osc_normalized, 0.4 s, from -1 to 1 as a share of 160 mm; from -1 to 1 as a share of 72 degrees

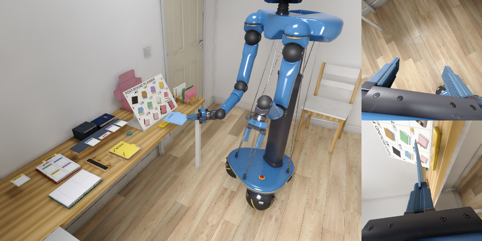R 644 -25 74, 96 -28 -9, -11 -6 -99, 3. L 444 457 142, 39 25 -89, 10 -97 -23, 94. Base. Camera 1084 1366 919, -23 -83 -51, -96 29 -4

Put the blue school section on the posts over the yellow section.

[0.000, 0.000, 0.000, 0.000, 0.000, 0.000, 1.00, 0.000, 0.000, 0.000, 0.000, 0.000, 0.000, -1.00, 0.301, 0.132, -0.001]
